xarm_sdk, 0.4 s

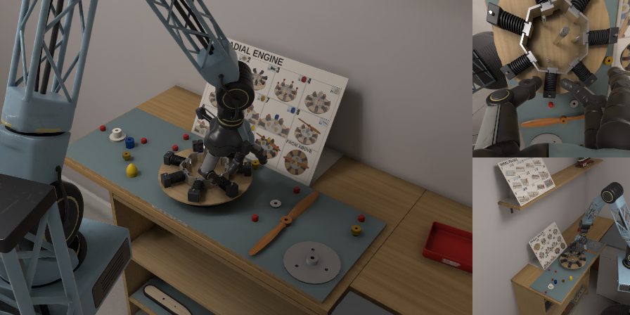R 509 -198 1003, 15 14 -98, 88 -48 7, 32, tips 0 -29 176, 30 107 170, 0 27 178, -30 107 170. Base. Camera -526 -552 1844, 77 24 -59, 31 -95 1
arm.set_servo_cartesian([508.7, -198.1, 1002.9, 175.9, -11.2, 62.2])
arm.set_gripper_position(181)
arm.move_thumb(0.0, -29.0, 175.6)
arm.move_index(30.3, 106.5, 170.0)
arm.move_middle(0.0, 26.7, 177.9)
arm.move_ring(-30.3, 107.5, 169.5)
base.move(0.0, 0.0, 0.0)

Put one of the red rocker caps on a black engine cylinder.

arm.set_servo_cartesian([510.8, -198.2, 1030.9, 180.1, -0.2, 62.7])
arm.set_gripper_position(187)
arm.move_thumb(0.0, -30.0, 175.6)
arm.move_index(30.3, 124.5, 157.7)
arm.move_middle(0.0, 27.1, 177.9)
arm.move_ring(-30.3, 123.8, 156.9)
base.move(-0.2, 0.0, 0.0)
